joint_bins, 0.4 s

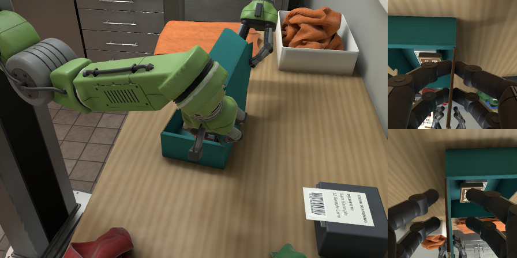R joints 12 22 26 62 100 -147 -116, 586 -152 147, 1 62 -79, -100 3 0, 29, tips 19 -22 147, 18 23 146, -18 23 146, -18 -23 147. L joints 11 20 49 30 88 -132 -135, 601 139 145, -3 -62 -78, 100 -3 -1, 0, tips 18 7 145, 18 -6 146, -18 -8 146, -18 5 146. Torso joints 832. Base. Camera 709 -727 613, -22 75 -63, 96 28 0

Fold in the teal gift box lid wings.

127 129 127 128 127 129 127 25 128 133 128 128 123 128 128 124 128 128 133 128 128 132 124 126 127 130 126 0 128 128 128 128 129 127 128 128 129 128 128 128 128 128 128 128
